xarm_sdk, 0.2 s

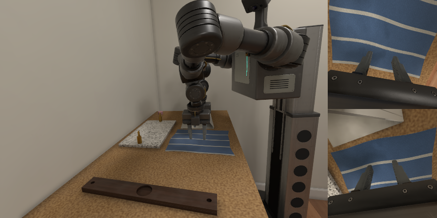R 349 38 51, -2 -11 -99, -98 18 0, 47. L 378 200 53, -4 -17 -98, -98 18 0, 48. Base. Camera 429 906 339, 12 -97 -21, -99 -11 -8
right.set_servo_cartesian([348.8, 37.9, 51.4, -180.0, -6.1, -100.5])
right.set_gripper_position(360)
left.set_servo_cartesian([377.5, 200.0, 52.9, 179.8, -10.2, -100.4])
left.set_gripper_position(367)
base.move(0.0, 0.0, 0.0)

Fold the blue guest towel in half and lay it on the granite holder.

right.set_servo_cartesian([348.8, 39.6, 33.8, -180.0, -6.1, -100.7])
left.set_servo_cartesian([378.5, 200.2, 35.0, 179.8, -10.2, -100.4])
base.move(-0.1, 0.0, 0.0)
